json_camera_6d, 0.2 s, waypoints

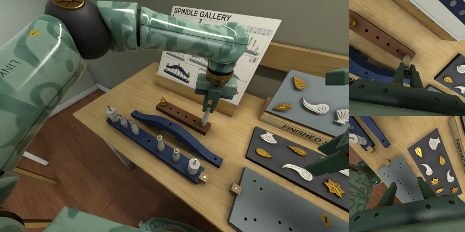R 289 83 245, 0 64 77, 81 -45 37, 56. L 121 -27 449, 0 65 76, 97 19 -15, 15. Base. Head 13 50. Camera 450, 0 -64 -76
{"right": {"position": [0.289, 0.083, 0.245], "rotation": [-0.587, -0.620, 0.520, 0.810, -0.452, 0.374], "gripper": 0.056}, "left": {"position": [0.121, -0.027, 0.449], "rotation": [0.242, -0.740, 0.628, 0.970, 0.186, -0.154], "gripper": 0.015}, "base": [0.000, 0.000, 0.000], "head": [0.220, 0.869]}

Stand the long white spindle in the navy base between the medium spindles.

{"right": {"position": [0.289, 0.083, 0.245], "rotation": [-0.587, -0.620, 0.520, 0.810, -0.453, 0.374], "gripper": 0.056}, "left": {"position": [0.113, -0.048, 0.420], "rotation": [0.242, -0.740, 0.627, 0.970, 0.187, -0.154], "gripper": 0.000}, "base": [0.000, 0.000, 0.000], "head": [0.220, 0.870]}
